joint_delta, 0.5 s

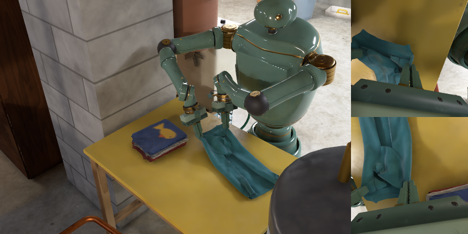R joints 100 35 -106 106 -105 66 -30, 474 -72 67, -6 34 -94, 98 -16 -12, 3. L joints 94 -9 -104 106 120 -126 59, 338 -40 68, 18 29 -94, -97 23 -11, 4. Torso joints 218. Base. Camera 1395 875 1098, -52 -63 -58, -75 66 -3

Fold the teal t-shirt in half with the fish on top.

R558490493512511577498501 L522520550533506520491501 B500500500
